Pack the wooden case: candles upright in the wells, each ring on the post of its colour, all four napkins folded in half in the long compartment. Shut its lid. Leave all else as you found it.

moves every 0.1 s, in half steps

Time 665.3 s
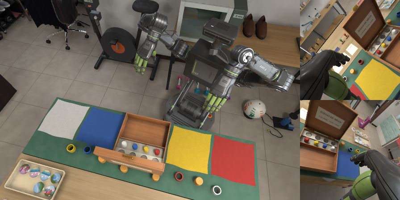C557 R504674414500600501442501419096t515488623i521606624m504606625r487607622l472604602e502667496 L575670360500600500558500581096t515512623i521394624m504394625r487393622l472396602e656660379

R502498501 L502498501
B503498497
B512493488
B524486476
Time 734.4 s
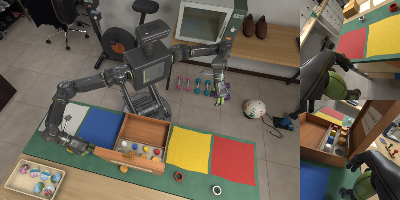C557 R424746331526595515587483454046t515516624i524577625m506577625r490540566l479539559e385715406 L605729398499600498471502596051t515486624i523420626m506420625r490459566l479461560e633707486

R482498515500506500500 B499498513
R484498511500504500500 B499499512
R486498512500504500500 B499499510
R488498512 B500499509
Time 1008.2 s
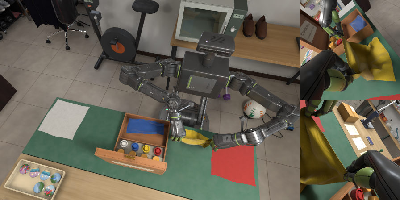C557 R546742341492599489534492406000t519549624i523557627m507549626r487547622l473549609e477690412 L596743332491600501599509489000t514451622i523448626m503454624r488453622l472452610e690707361

R488528469 L498528468498508499500
R490526470499498506500 L498526468498508499500
R490526470499498506500 L499524471498506499500
R490522470500498507500 L499522471500506500500
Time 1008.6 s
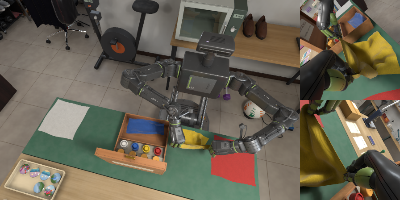C557 R544748335488599489536494407000t519549624i523557627m507549626r487547622l473549609e478693408 L595749326491600501598509484000t514451622i523448626m503454624r488453622l472452610e686710358

R489522472500498507500 L499522471
R491522473499498506500 L498524473498504499500
R490524475499498506500 L499522474498504499500
R490524475499498506500 L499520474
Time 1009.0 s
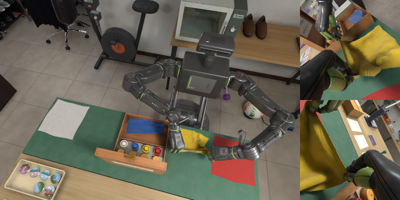C557 R543753329484598489538496407000t519549624i523557627m507549626r487547622l473549609e481695404 L593754320490600501598510481000t514451622i523448626m503454624r488453622l472452610e682713355

R490522475499498506500e512506484 L499520474499502497500e482504491
R491522473498498508500e515504483 L498520476498502499500e483504490
R490520475 L500520477498502499500
R490520478499500506500 L500518477
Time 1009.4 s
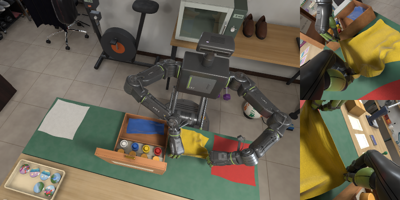C557 R542758323480597488539496408000t519549624i523557627m507549626r487547622l473549609e483696400 L592758315490600501597510479000t514451622i523448626m503454624r488453622l472452610e678715353

R490518478499500506500 L500516477500502500500
R490516478 L502516478
R489514479498498503500 L501514479
R490514482 L500512481
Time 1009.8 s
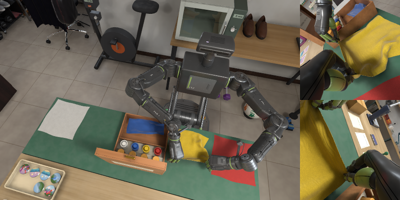C557 R541762318478597487540497408000t519549624i523557627m507549626r487547622l473549609e485698397 L591762310490599502597510478000t514451622i523448626m503454624r488453622l472452610e674717351

R490514482 L500512484499500497500
R490512482 L501510482
R492510483 L501510482
R490508485 L502508485
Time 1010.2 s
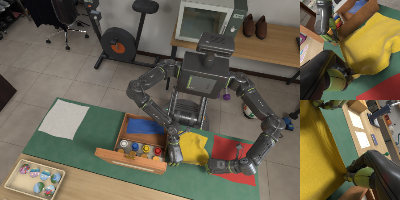C557 R540764314477596487540497409000t519549624i523557627m507549626r487547622l473549609e487700395 L590764307491600502597510478000t514451622i523448626m503454624r488453622l472452610e671718350

R491508488 L502508485
R491508488 L502506485
R491506488 L503506488
hold
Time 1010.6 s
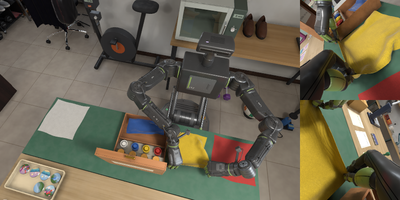C557 R539766311477596487540497409000t519549624i523557627m507549626r487547622l473549609e488702394 L590766304491600502597510478000t514451622i523448626m503454624r488453622l472452610e668719349

hold
hold
hold
hold
R494500494 L504500493
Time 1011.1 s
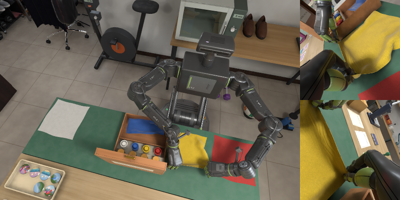C557 R539766311478596486540497409000t519549624i523557627m507549626r487547622l473549609e488702394 L590766304491600502597510478000t514451622i523448626m503454624r488453622l472452610e668719349

R495502490 L505500489
R495502490 L504502486
R496502491 L503502488
R495500490 L505502489
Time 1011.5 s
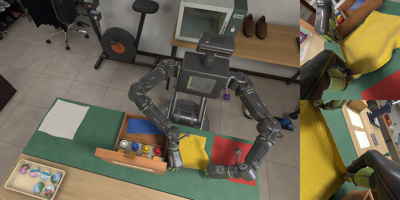C557 R539766309477596487540497409000t519549624i523557627m507549626r487547622l473549609e489702393 L589766301491600502597510478000t514451622i523448626m503454624r488453622l472452610e665720349

R495500490 L505502489
R496502491 L503502488
R495502490e509498494 L503504488
R495502490 L503504488
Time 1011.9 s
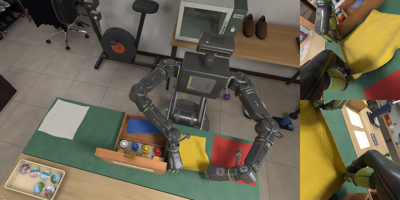C557 R539767307477597487540497409000t519549624i523557627m507549626r487547622l473549609e491703392 L589767299491600502597509478000t514451622i523448626m503454624r488453622l472452610e663720348

R495502490 L503504488
R495504492 L502504489
R495504492 L503504490
R496502495 L504502493
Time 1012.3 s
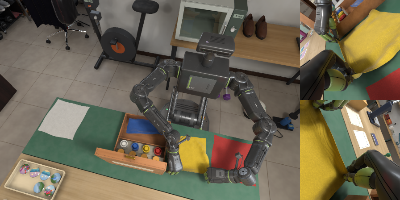C557 R539768304477596487540497409000t519549624i523557627m507549626r487547622l473549609e492703391 L589768297491600502597509478000t514451622i523448626m503454624r488453622l472452610e660721347

hold
hold
hold
Rt500528485i496478491m498490495r500501500l499502500 Lt505479488i496519491m502506496r499498500l500498500
Rt498509495i498490496m497500498r500508500l498508501 L505500499t503496496i498505497m501496499r499489501l499492501
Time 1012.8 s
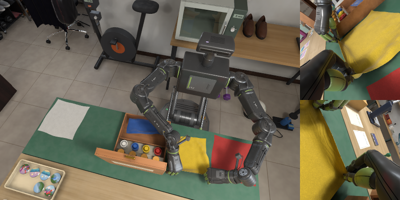C557 R539768304477596486540497409000t521549624i527557627m507548626r487548622l472550609e492703390 L589768296491600502597509478000t514451622i523448626m504453625r487452622l472451610e659721347

R497498501t496486500i497504498m498512499r500520502l498515501 Lt501516502i499491499m500483501r500486500l498483501
Rt494478500i495510498m498519501r500514500l500516500 Lt501522503i499485500m500481501r500486500l499484500
Rt496475500i497511498m499517501r501507499 Lt501527504i498483500m500482503r501492499l501488499
Rt498484500i498508499m499511500r500505499l501506499 Lt500516502i498491500m500491501r500492500
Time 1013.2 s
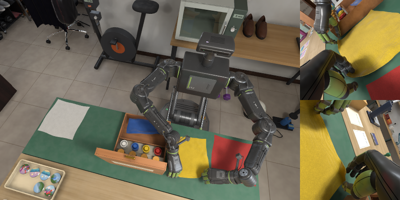C557 R538768304477596487540497408023t515527624i522567625m504565625r488563622l472567610e492703390 L589768296491600502597509478025t515473624i521432626m504434626r488437622l472433610e659721347

Rt500495500i499502500m499505500l501504499 Lt500505500i499498499m500497500l501496499
Rm500502501r500504500 Lt500499500r500496500
R500498500t500502501
L500496500i500501500
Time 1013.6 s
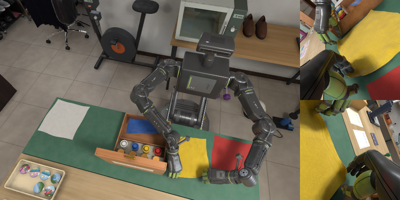C557 R538768304477596487540497409027t515526624i521568625m504568626r488568622l473570609e492703390 L589768296491600502597509478027t515474624i521432625m504432625r488432622l472430609e659721347

R500498500t500501500 Lt500499500
R501498498 L501498498
R500498496 L502498497
R500498496 L503496495
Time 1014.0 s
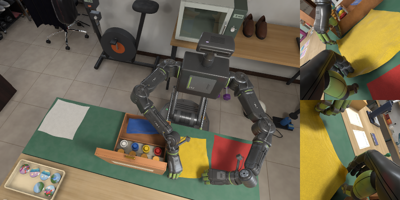C557 R539768303477596487540497408026t515526624i521568625m504568626r488568622l473570609e492704390 L590768295491600502597509478026t515474624i521433625m504432625r488432622l472430609e659721347

R500496493 L506496494
R499496490 L508494491499500502500
R498496487 L508494491
R500494488 L507494492
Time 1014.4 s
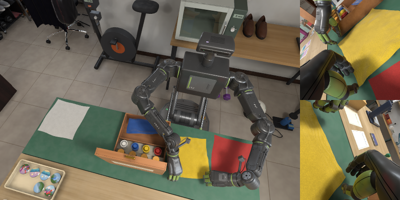C557 R538768300477596487540497409026t515526624i521568625m504568626r488568622l473570609e494704389 L591767292490600501597510478026t515474624i521433625m504432625r488432622l472430609e657721347

R502492492 L506492494
R500490496 L505488496500498500500
R499486497 L502484497500496500500e498486499
R501480498 L503482499500492500500
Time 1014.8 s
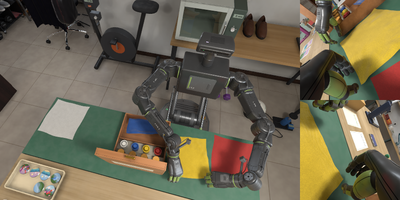C557 R539766299477596487540497409026t515526624i521568625m504568626r488568622l473570609e495704388 L592765291490600501598510480026t515474624i521433625m504432625r488432622l472430609e657719347

R503476499 L503478499500490500500
R502474501 L502476501500490500500
R502474501 L502474501500490500500
R501474503501502498500 L500472504500488500500
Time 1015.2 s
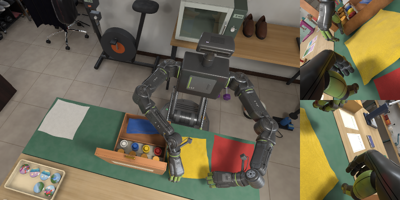C557 R539761298477596487540497408026t515526624i521568625m504568626r488568622l473570609e495702388 L592760291490600501599510488026t515474624i521433625m504432625r488432622l472430609e660717347

R503472507500502496500 L496472507500486500500
R504470509500502496500e499482506 L497470510500486500500
R504468512500502496500 L494468513500484500500
R505464515501502494500 L493464515500482500500
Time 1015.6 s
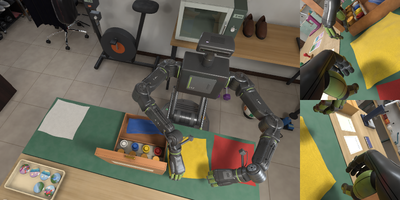C557 R540754300480597488538496408026t515526624i521568625m504568626r488568622l473570609e495699390 L591754292490600500600510500026t515474624i521433625m504432625r488432622l472430609e665713349

R506464518501502491500 L494464517500480500500
R506460518501502491500 L491460518500480500500
R504468516501502494500 L492470516500484500500
L497484510
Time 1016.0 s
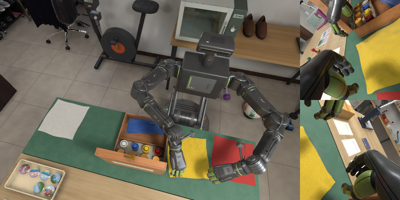C557 R541748303485598489537495407026t515526624i521568625m504568626r488568622l473570609e493696392 L590748295490600498599510512026t515474624i521433625m504432625r488432622l472430609e670709351

L500496504500498500500
R502500501 L499498502
hold
R502492513501502498500t500504500i500496500m500494500r500495500l500495500 L495494511500496500500t500495500i500504500m500505500r500505500l500505500
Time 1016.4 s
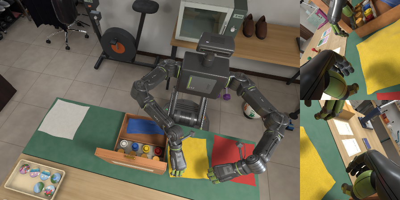C557 R542748303485598489537495407026t515526624i521567625m504568626r488568622l473570609e493696392 L590748296490600498599510513026t515474624i521433625m504433625r488432622l472430609e670709351

R502486532501502494500 L490490529500488500500e516484508
R503478553502504489500t500504500i500495500r500495500l500495500 L480484549498482499500t500495500i500504500m500505500r500505500l500505500e526468516
R502472569501506487500i500499500 L471480567500476500500t500497499i500501500m500501500
R503468579502508485500t501511497i500494498m500496498e460480546 L468478576500472500500t501488497i500506499m500503499
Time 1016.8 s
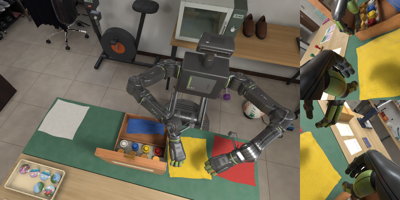C557 R543743315493599490533493406016t515531624i521563625m504562626r488562622l472564609e487694398 L585745307491600497596509528015t515467624i521437625m504438625r488438622l472436609e675703354

R505466585505508484500t500503499i500498499m500498499e461482549 L466476582500468500500t500497499i500501499m500501499
R495472581506506487500t501510497i500494499m500497499e461488553 L466476582502466501500t500492498i500504499m500503499
R475484576503506490500t500498501i500502501m500501501 L464478583502468501500t499506502i500498501m500500501
R454494568503506495500t500505499i500498500m500499500 L455482578502472501500m500499501
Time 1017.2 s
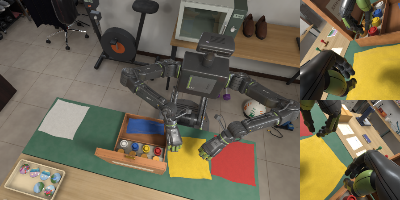C557 R540738332501600493527493404007t516538623i521559625m504560625r488562622l472564609e477691410 L577740324492600494587510549009t515464623i521440625m504440625r488438622l472436609e677691358

R438500560t499493502i500503501m500502501 L445490572502474501500
R428506557503502499500 L436498567503478499500
R425508558 L428502564503482499500
R427506559502504501500t500498501e462524582 L427502563501482498500
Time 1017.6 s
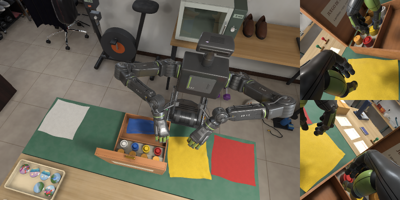C557 R524740344502600494525494403014t515532624i521561625m504561625r488562622l472564609e467697426 L563740338493600495578509562014t515468625i521439625m504438626r488438622l472436609e664681358

R428506557e469524582 L429502562501482498500
R429508555502502501500 L430502565503482499500
R427510551503502499500 L431504563503484499500
R424514545 L430504561501484498500e402476518
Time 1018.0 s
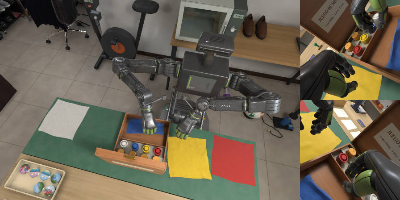C557 R508742356502600495523495403014t515532624i521561625m504561625r488562622l472564609e461704444 L548741351495600495570507571014t515468625i521439625m504438626r488438622l472436609e644675359

R421520534502502501500 L430506558500484500500e401480524
R421524529 L431512552502486501500e404492523
R424524524502500501500 L433522541503490499500e411512516
R434520521 L439526531503494499500e422536502
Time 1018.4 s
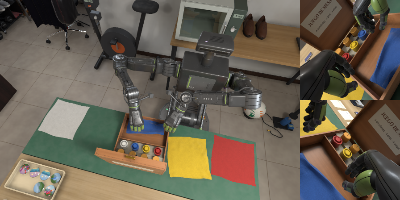C557 R490747362501600496523495403014t515532624i521561625m504561625r488562622l472564609e459711457 L532745362497600496563505577014t515468625i521439625m504438626r488438622l472436609e624673363

R442518519502500501500 L445526525500496500500e436556489
R453514516 L455520520500496500500e446558488
R462510512 L466516517e459550491
R477504507 L479508511500498500500e473534495
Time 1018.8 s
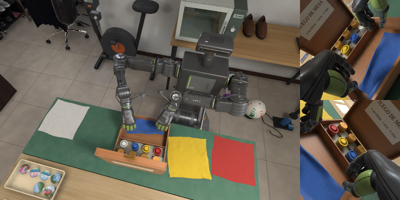C557 R480751364501600496523496403014t515532624i521561625m504561625r488562622l472564609e460715462 L523749366497600496561505579014t515468625i521439625m504438626r488438622l472436609e612685361

R491502504 L492504505
hold
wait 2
L502496501
hold
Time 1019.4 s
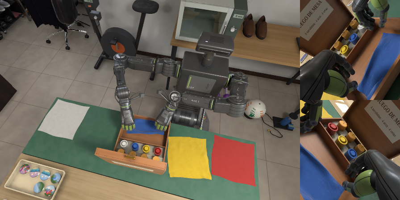C557 R480751365501600496523496403014t515532624i521561625m504561625r488562622l472564609e460715463 L522750366497600496561505579014t515468625i521439625m504438626r488438622l472436609e611687361

R505496499 L503496499
hold
hold
hold
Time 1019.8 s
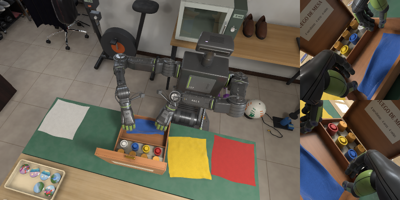C557 R480751364501600496523496403014t515532624i521561625m504561625r488562622l472564609e460715463 L522749366497600496561505579014t515468625i521439625m504438626r488438622l472436609e611687361

R501510505502500501500t500505500i500496500m500495500r500495500l500496500 L502510501502500501500t500494500i500505500m500505500r500505500l500505500e496522491
R499524509 L503526502503500499500e494544482
R500534512502500501500t500505500i500495500m500494500r500495500l500496500 L503536502t500494500i500505500m500506500r500505500l501505500e493556481
R499536513t500505500i500495500m500494500r500495500l500496500 L503540502503500499500t500495500i500506500m500506500r500505500l501505500e493556484
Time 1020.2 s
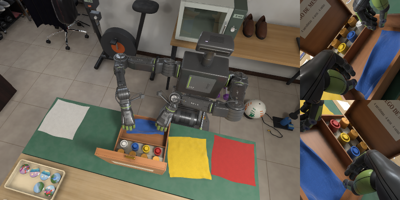C557 R480756366501600497523497403005t515537625i521557625m504556626r488557622l472560609e460716464 L522754366498600497561503579004t515462625i521443625m504443626r488443622l472441609e610694358

R500536512502500501500t500505500i500495500m500495500r500495500l500496500 L502540504t500495500i500505500m500506500r500505500l500505500e495558485
R500538512t500505500i500495500m500496500r500495500l500496500 L503540502t500498500i500503500m500501500r500505500l500505500e493556489
R502538508t500505498i500497499m500498499l500495500 L503540502501500498500t501490497i500505498m500503499e494554491
R501538505t501515494i499492497m500495498 L502538504t502478491i499511495m500505497e495558492
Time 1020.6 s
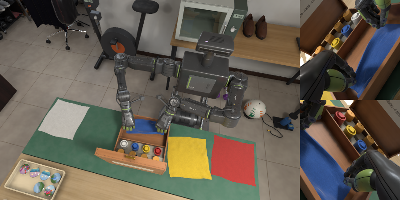C557 R479764368500600498523498403000t515542625i521553626m504551626r488551622l472555609e460718467 L523763366498600499561502579000t515458625i521447626m504448626r488448622l472447609e610706355

R501532503t502519492i499490496m500495497 L502532504t504469484i499517492m501509495e496550495
R502522501t501508497i500495498m500498499 L501522503t503477489i499514494m501506497e497536498
R502510501t501502500i500497499m500499500 L502510501t503487494i501509496m500503498e495518501
L502502501t502497499i503505499m499501500e500504500
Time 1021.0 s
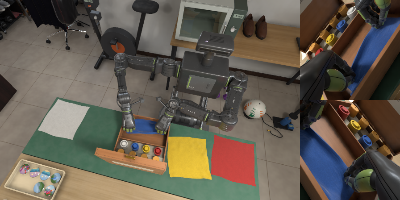C557 R479770368500600498523498403000t515544624i521553626m504550625r488551622l472552609e460718467 L522769367499600499561502579000t514453623i521446626m504449625r488449622l472447609e609714354

Rt501508497i499494498m500497499r500496500l500497500 Lt501501499i501502499m499500500
Rt503521491i499488495m501494497
R502498501t504531483i498482491m501491495l501497500 Li500502499
R502500501i498481491 L502500501
